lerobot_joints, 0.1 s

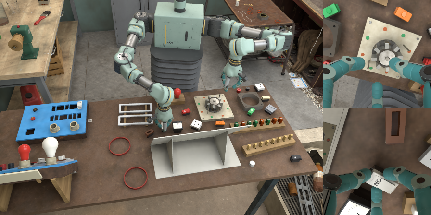R joints 87 11 -97 70 -121 98 17, 572 -29 840, 0 0 -100, -98 -22 0, 22, tips 0 -18 146, 17 9 146, -17 9 146. L joints 107 61 -92 124 -116 119 -4, 390 292 1001, 0 0 -100, 89 -45 0, 42, tips 0 29 147, 25 -14 146, -25 -14 147. Torso joints 318. Base. Camera 1418 45 1903, -68 -7 -73, -11 99 1
{"right_j1.pos": 86.6, "right_j2.pos": 10.6, "right_j3.pos": -96.6, "right_j4.pos": 70.3, "right_j5.pos": -120.6, "right_j6.pos": 98.2, "right_j7.pos": 17.2, "right_grip.pos": 15, "right_thumb_x.pos": 0.0, "right_thumb_y.pos": -18.2, "right_thumb_z.pos": 145.8, "right_index_x.pos": 16.6, "right_index_y.pos": 9.5, "right_index_z.pos": 146.3, "right_middle_x.pos": -17.4, "right_middle_y.pos": 9.3, "right_middle_z.pos": 146.3, "left_j1.pos": 107.1, "left_j2.pos": 61.4, "left_j3.pos": -91.6, "left_j4.pos": 123.7, "left_j5.pos": -116.4, "left_j6.pos": 118.9, "left_j7.pos": -3.8, "left_grip.pos": 29, "left_thumb_x.pos": 0.0, "left_thumb_y.pos": 28.7, "left_thumb_z.pos": 146.9, "left_index_x.pos": 25.3, "left_index_y.pos": -14.3, "left_index_z.pos": 146.5, "left_middle_x.pos": -25.3, "left_middle_y.pos": -14.3, "left_middle_z.pos": 146.6, "t1.pos": 318.2, "forward.pos": 0.0, "left.pos": 0.0, "turn_left.pos": 0.0}

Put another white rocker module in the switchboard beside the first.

{"right_j1.pos": 90.2, "right_j2.pos": 11.9, "right_j3.pos": -94.1, "right_j4.pos": 72.5, "right_j5.pos": -121.1, "right_j6.pos": 103.7, "right_j7.pos": 33.5, "right_grip.pos": 5, "right_thumb_x.pos": 0.0, "right_thumb_y.pos": -8.9, "right_thumb_z.pos": 141.4, "right_index_x.pos": 3.7, "right_index_y.pos": 2.5, "right_index_z.pos": 139.4, "right_middle_x.pos": -4.1, "right_middle_y.pos": 2.0, "right_middle_z.pos": 139.5, "left_j1.pos": 107.1, "left_j2.pos": 61.4, "left_j3.pos": -91.5, "left_j4.pos": 123.8, "left_j5.pos": -116.4, "left_j6.pos": 118.9, "left_j7.pos": -3.8, "left_grip.pos": 30, "left_thumb_x.pos": 0.0, "left_thumb_y.pos": 28.8, "left_thumb_z.pos": 146.9, "left_index_x.pos": 25.6, "left_index_y.pos": -14.4, "left_index_z.pos": 146.7, "left_middle_x.pos": -25.6, "left_middle_y.pos": -14.4, "left_middle_z.pos": 146.7, "t1.pos": 318.3, "forward.pos": 0.0, "left.pos": 0.0, "turn_left.pos": 0.0}
